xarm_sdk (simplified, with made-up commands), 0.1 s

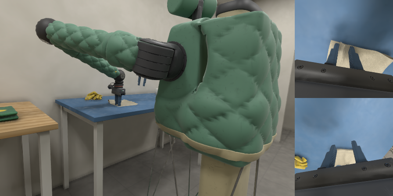R 739 -301 951, 0 17 -98, -94 -34 -6, 40. L 666 -12 815, 4 0 -100, 100 0 4, 26. Base. Camera -346 670 1040, 71 -69 -14, -69 -72 4
right.set_servo_cartesian([738.5, -301.2, 950.6, -176.6, 9.5, -69.4])
right.set_gripper_position(307)
left.set_servo_cartesian([665.8, -11.8, 814.9, 177.8, 0.2, 90.2])
left.set_gripper_position(202)
base.move(0.0, 0.0, 0.0)

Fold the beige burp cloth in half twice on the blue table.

right.set_servo_cartesian([738.5, -301.3, 950.7, -176.6, 9.5, -69.4])
left.set_servo_cartesian([663.3, -11.8, 814.5, 177.8, 0.1, 90.2])
left.set_gripper_position(171)
